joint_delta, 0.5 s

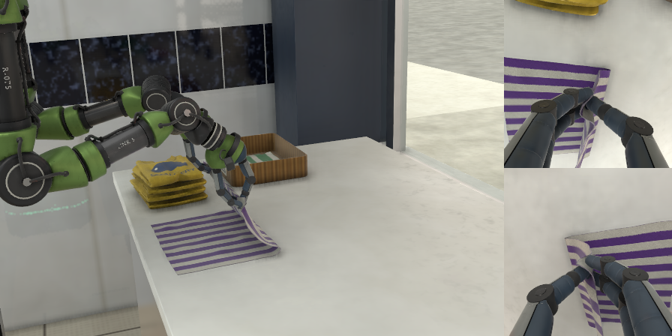R joints -17 -9 114 -19 -56 -155, 506 -129 144, 22 0 -98, -97 6 -22, 0, tips 0 -5 146, 12 5 147, -12 4 148. L joints -16 -10 115 -20 -56 -154, 497 144 145, 21 0 -98, 97 11 21, 0, tips 0 6 145, 12 -2 146, -12 -5 147. Torso joints 750. Base. Camera 169 -1430 644, 26 92 -30, 96 -29 -5

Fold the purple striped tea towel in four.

R470404506451570576500t500527484i500481490m500477488 L454405503434564595500t500477487i500518490m500519490 B500500500
